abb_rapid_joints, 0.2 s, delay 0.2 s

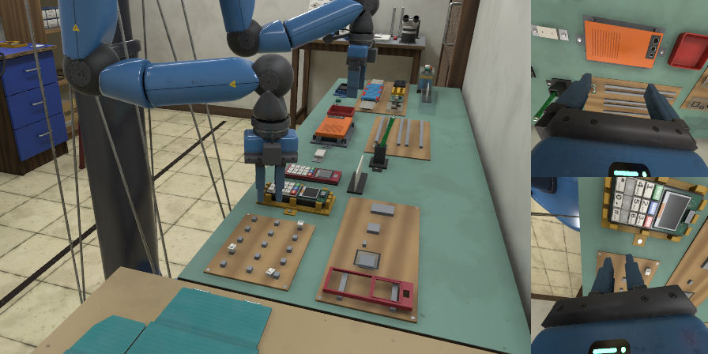R joints -13 -13 109 0 -97 79, 350 -151 50, 0 1 -100, 91 41 1, 23. L joints 27 4 109 0 -112 -27, 407 383 137, 0 0 -100, 0 100 0, 94. Torso joints 775. Base. Camera 608 -871 440, -31 85 -42, 93 35 2
T_ROB_R: MoveAbsJ [-13.0,-12.5,109.3,0.5,-96.5,79.0], vmax, fine, tool0;
T_ROB_R: g_MoveTo 23.5;
T_ROB_L: MoveAbsJ [27.1,3.6,108.6,0.0,-112.2,-27.1], vmax, fine, tool0;
T_ROB_L: g_MoveTo 94.0;
Set_torso [774.6];
Set_base [0.0,0.0,0.0];

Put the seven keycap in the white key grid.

T_ROB_R: MoveAbsJ [4.7,-8.7,105.7,-0.2,-97.1,30.4], vmax, fine, tool0;
T_ROB_L: MoveAbsJ [27.0,3.6,108.5,0.0,-112.1,-27.1], vmax, fine, tool0;
Set_base [0.2,0.2,0.0];
